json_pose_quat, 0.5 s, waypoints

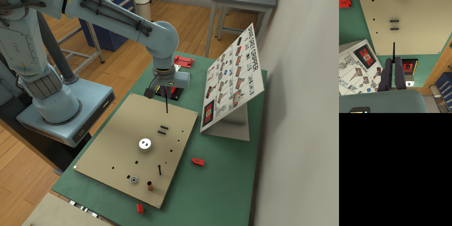R 519 102 162, 1 0 -100, -98 -18 0, 7. Base. Camera 712 -303 602, -26 58 -77, 92 38 -2
{"arm": {"position": [0.519, 0.102, 0.162], "rotation": [0.001, -0.769, 0.639, -0.003], "gripper": 0.007}, "base": [0.000, 0.000, 0.000]}

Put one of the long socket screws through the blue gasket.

{"arm": {"position": [0.477, 0.204, 0.182], "rotation": [0.003, -0.930, 0.367, 0.000], "gripper": 0.000}, "base": [0.000, -0.001, 0.000]}
